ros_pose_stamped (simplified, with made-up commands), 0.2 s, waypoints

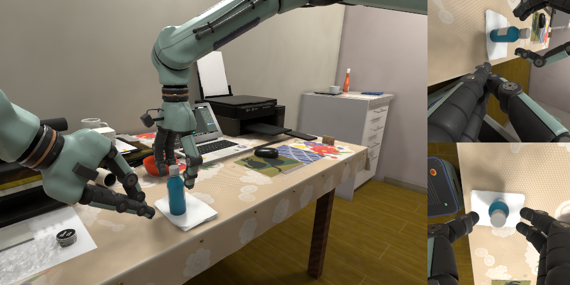R 672 -76 108, 0 0 -100, 98 -21 0, 71, tips 0 -48 177, 15 48 178, -15 45 178. L 616 66 128, -9 -76 -64, -9 -64 76, 0, tips 0 -23 175, 15 -23 191, -15 -24 191. Camera 238 325 362, 60 -75 -29, -78 -63 1
right_pose: {position: {x: 0.6720, y: -0.0760, z: 0.1080}, orientation: {x: 0.776, y: 0.630, z: 0.002, w: 0.000}}
right_gripper: {position: 0.0715}
right_thumb: {thumb_x: 0.0000, thumb_y: -0.0477, thumb_z: 0.1767}
right_index: {index_x: 0.0152, index_y: 0.0478, index_z: 0.1783}
right_middle: {middle_x: -0.0152, middle_y: 0.0448, middle_z: 0.1781}
left_pose: {position: {x: 0.6157, y: 0.0657, z: 0.1281}, orientation: {x: 0.905, y: -0.060, z: -0.024, w: 0.421}}
left_gripper: {position: 0.0000}
left_thumb: {thumb_x: 0.0000, thumb_y: -0.0226, thumb_z: 0.1749}
left_index: {index_x: 0.0152, index_y: -0.0231, index_z: 0.1913}
left_middle: {middle_x: -0.0152, middle_y: -0.0240, middle_z: 0.1912}

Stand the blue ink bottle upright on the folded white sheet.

right_pose: {position: {x: 0.6711, y: -0.0761, z: 0.1389}, orientation: {x: 0.776, y: 0.630, z: 0.002, w: 0.000}}
right_gripper: {position: 0.0799}
right_thumb: {thumb_x: 0.0000, thumb_y: -0.0520, thumb_z: 0.1767}
right_index: {index_x: 0.0152, index_y: 0.0514, index_z: 0.1781}
right_middle: {middle_x: -0.0152, middle_y: 0.0501, middle_z: 0.1781}
left_pose: {position: {x: 0.6076, y: 0.0830, z: 0.1397}, orientation: {x: 0.904, y: -0.061, z: -0.027, w: 0.422}}
left_thumb: {thumb_x: 0.0000, thumb_y: -0.0447, thumb_z: 0.1554}
left_index: {index_x: 0.0152, index_y: -0.0137, index_z: 0.1901}
left_middle: {middle_x: -0.0152, middle_y: -0.0172, middle_z: 0.1900}
